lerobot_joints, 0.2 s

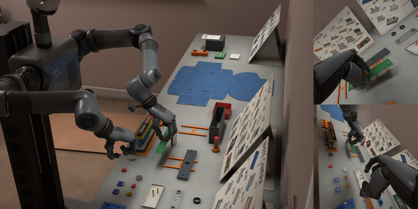R joints 23 106 -20 117 119 -50 -21, 516 -337 1012, 0 1 -100, 73 68 1, 14, tips 17 25 108, 26 68 109, 6 44 75, -13 40 67. L joints 95 33 -85 86 -117 72 -99, 575 -76 935, 0 0 -100, -100 -3 0, 7, tips 16 -35 123, 25 -60 125, 6 -58 123, -13 -41 58. Torso joints 612. Base. Camera 984 -1344 1789, -29 83 -47, 95 31 -3
{"right_j1.pos": 23.3, "right_j2.pos": 106.5, "right_j3.pos": -20.2, "right_j4.pos": 117.4, "right_j5.pos": 118.9, "right_j6.pos": -49.5, "right_j7.pos": -20.7, "right_grip.pos": 15, "right_thumb_x.pos": 16.8, "right_thumb_y.pos": 25.0, "right_thumb_z.pos": 107.7, "right_index_x.pos": 25.9, "right_index_y.pos": 68.0, "right_index_z.pos": 109.3, "right_middle_x.pos": 5.6, "right_middle_y.pos": 43.9, "right_middle_z.pos": 74.8, "right_ring_x.pos": -13.1, "right_ring_y.pos": 40.1, "right_ring_z.pos": 66.7, "left_j1.pos": 94.7, "left_j2.pos": 33.0, "left_j3.pos": -84.8, "left_j4.pos": 85.6, "left_j5.pos": -117.2, "left_j6.pos": 71.6, "left_j7.pos": -98.6, "left_grip.pos": 8, "left_thumb_x.pos": 16.5, "left_thumb_y.pos": -35.1, "left_thumb_z.pos": 122.7, "left_index_x.pos": 24.6, "left_index_y.pos": -59.6, "left_index_z.pos": 124.6, "left_middle_x.pos": 5.6, "left_middle_y.pos": -58.1, "left_middle_z.pos": 123.3, "left_ring_x.pos": -13.3, "left_ring_y.pos": -40.9, "left_ring_z.pos": 58.3, "t1.pos": 612.4, "forward.pos": 0.0, "left.pos": 0.0, "turn_left.pos": 0.0}

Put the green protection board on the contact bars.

{"right_j1.pos": 23.3, "right_j2.pos": 106.5, "right_j3.pos": -20.2, "right_j4.pos": 117.4, "right_j5.pos": 118.8, "right_j6.pos": -49.5, "right_j7.pos": -20.7, "right_grip.pos": 15, "right_thumb_x.pos": 16.9, "right_thumb_y.pos": 25.2, "right_thumb_z.pos": 107.6, "right_index_x.pos": 26.2, "right_index_y.pos": 68.0, "right_index_z.pos": 109.2, "right_middle_x.pos": 5.6, "right_middle_y.pos": 43.7, "right_middle_z.pos": 74.7, "right_ring_x.pos": -13.1, "right_ring_y.pos": 40.1, "right_ring_z.pos": 66.8, "left_j1.pos": 96.0, "left_j2.pos": 41.7, "left_j3.pos": -84.5, "left_j4.pos": 99.3, "left_j5.pos": -116.3, "left_j6.pos": 74.5, "left_j7.pos": -94.3, "left_grip.pos": 0, "left_thumb_x.pos": 18.5, "left_thumb_y.pos": -48.0, "left_thumb_z.pos": 118.9, "left_index_x.pos": 23.6, "left_index_y.pos": -50.5, "left_index_z.pos": 121.5, "left_middle_x.pos": 5.6, "left_middle_y.pos": -54.6, "left_middle_z.pos": 122.3, "left_ring_x.pos": -13.3, "left_ring_y.pos": -41.3, "left_ring_z.pos": 57.1, "t1.pos": 612.4, "forward.pos": 0.2, "left.pos": 0.0, "turn_left.pos": 0.0}
